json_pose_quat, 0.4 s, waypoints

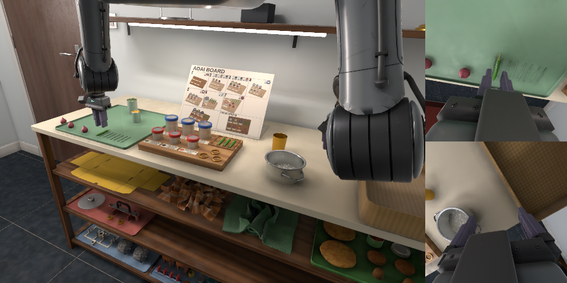R 315 -337 958, 32 -13 -94, -39 -92 0, 94. L 308 606 853, 0 0 -100, 4 -100 0, 22. Base. Camera -441 -271 1289, 82 38 -43, 43 -90 3
{"right": {"position": [0.315, -0.337, 0.958], "rotation": [0.033, 0.965, -0.196, 0.170], "gripper": 0.094}, "left": {"position": [0.308, 0.606, 0.853], "rotation": [0.001, 1.000, 0.018, 0.001], "gripper": 0.022}, "base": [0.000, 0.000, 0.000]}

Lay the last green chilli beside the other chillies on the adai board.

{"left": {"position": [0.312, 0.606, 0.820], "rotation": [-0.001, 1.000, 0.002, 0.000]}}
